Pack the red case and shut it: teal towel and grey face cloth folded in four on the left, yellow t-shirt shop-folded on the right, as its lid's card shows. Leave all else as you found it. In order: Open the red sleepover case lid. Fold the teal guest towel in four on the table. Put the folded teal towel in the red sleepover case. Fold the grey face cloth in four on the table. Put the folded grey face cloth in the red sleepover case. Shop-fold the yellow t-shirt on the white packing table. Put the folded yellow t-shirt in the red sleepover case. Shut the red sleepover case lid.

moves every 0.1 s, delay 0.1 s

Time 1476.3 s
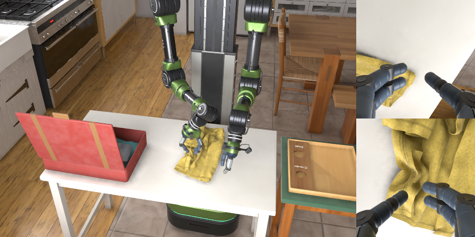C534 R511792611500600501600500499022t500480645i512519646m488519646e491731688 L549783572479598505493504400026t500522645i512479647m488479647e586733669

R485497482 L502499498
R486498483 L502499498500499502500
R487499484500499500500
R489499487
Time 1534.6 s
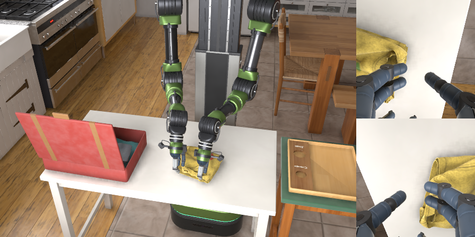C534 R498787579509600504526494596026t500477645i512521647m488521647e491730680 L523787567494599508473506404026t500522645i512479646m488479646e578728652

hold
L500498501
hold
hold
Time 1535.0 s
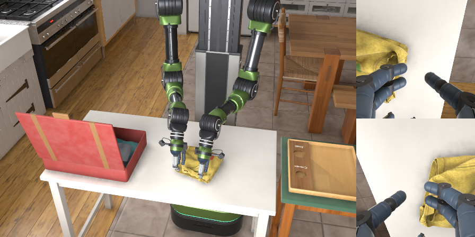C534 R498786580507600502527497596026t500477645i512521647m488521647e491731682 L523786567494600505473504404026t500522645i512479646m488479646e579729654

R501500503500501499500t500496500i500504500m500505500 L501500503t500505500i500495500m500495500
R502500505t500488500i500513500m500513500 L502500505t500513500i500487500m500487500
R504501508501503499500t500488500 L502501507500500501500
R505501510501504499500 L503501510
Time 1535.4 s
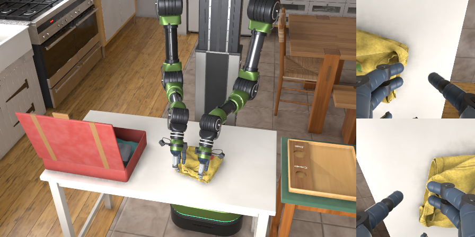C534 R498786580508600502528496596041t500470646i512528647m488528647e491731682 L523786568494600506472504404041t500530645i512472647m488472647e579729654

R506502513501505498500 L503502512501500501500
R506503514501505498500 L504503513501501501500
R507504515501506498500m500501500 L504504514502501501500
R507505515502506498500 L505505514
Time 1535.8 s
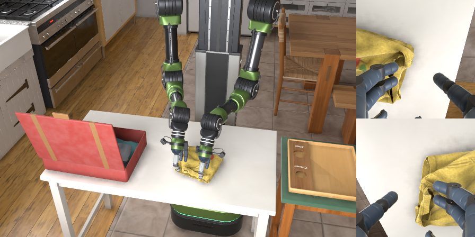C534 R500787584510600502533495594052t500465645i512534647m488533647e491731685 L524787571493600506472504404051t500535645i512466647m488466646e581730657

R507505515502506498500 L505506514502500501500
R506506515502506499500 L504506513
R506507514501505499500 L504507514
R506508514501505499500 L504508513501500501500
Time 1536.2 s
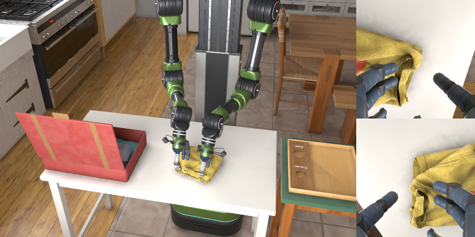C534 R502789588511599504539492592052t500465645i512534647m488534647e491732688 L526789575492599508472506404051t500535645i512466647m488466646e583731659

R506509514502505499500 L504508513
R506509513502506500500 L504509512501500500500
R506510512502505500500 L503510511
R505510511502505500500 L503510510501500500500
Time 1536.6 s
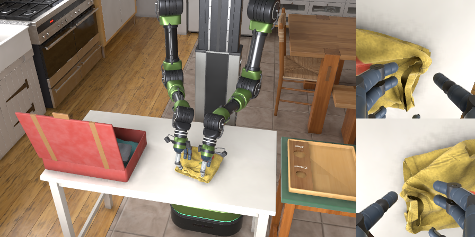C534 R503792592512599505544490589052t500465645i512534647m488534647e491732690 L527792579491599509472506404051t500535645i512466647m488466646e584732662

R504508509 L502508508501500500500
R503506507501502500500 L502506506
R502504504
R501502502500501500500
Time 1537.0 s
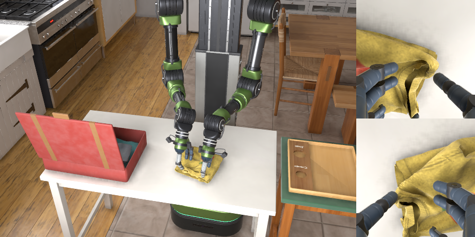C534 R505794594513599506547489588052t500465645i512534647m488534647e491733692 L527794581492599510472507404051t500535645i512466647m488466646e585732664

hold
hold
hold
R500501501 L500502501
R500504501 L500505501
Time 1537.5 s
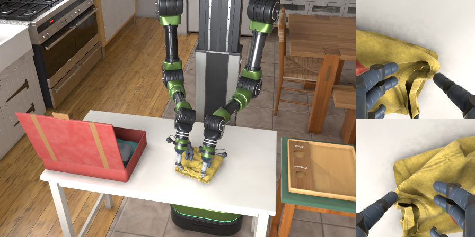C534 R505795595513599506547489587052t500465645i512534647m488534647e491733692 L527795581492599510472507404051t500535645i512466647m488466646e585732664

R500507500 L500508501
R500509500 L500510500501500499500
R500511500 L500511500
R500511500 L500511500
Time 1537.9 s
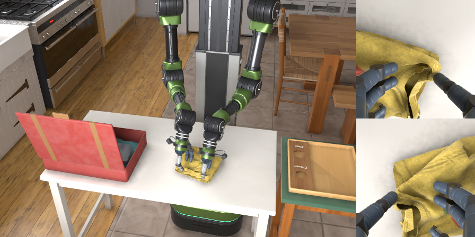C534 R505798594513599506547489587052t500465645i512534647m488534647e491733692 L527798581492599511472508404051t500535645i512466647m488466646e585732663

R500510500500500501500 L500511500
R500509500 L500509500
hold
hold
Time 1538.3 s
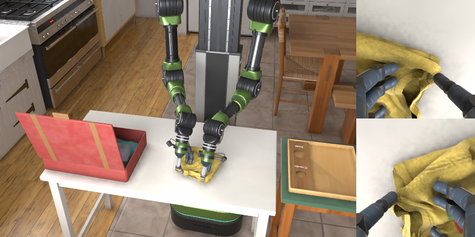C534 R505800594512599506547489587052t500465645i512534647m488534647e491733691 L527801581493599511472509404051t500535645i512466647m488466646e584732663

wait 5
R500500501 L500500501
R500501501 L500501501
R501502501 L500503501
L500503501
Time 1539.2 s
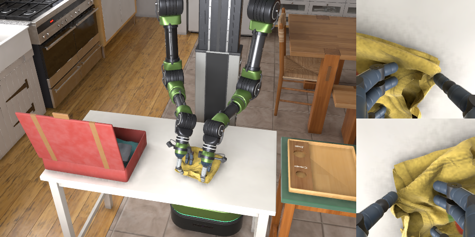C534 R505801594512599506547489587052t500465645i512534647m488534647e491733691 L527801581493599511472509404052t500535645i512466647m488466646e584732663

R501501501 L500503501
R500501501 L500503501
R500501501 L500504502
R500501501
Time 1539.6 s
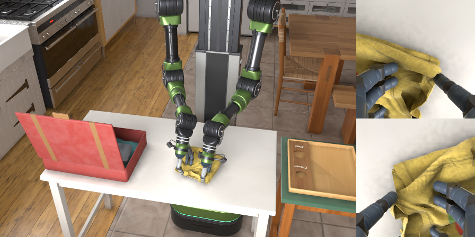C534 R505802594512599506547489587052t500465645i512534647m488534647e491732691 L527802581493599511472509404052t500535645i512466646m488466646e584732662

R500501501 L500501501
R501501501
R501501501 L500501501
hold
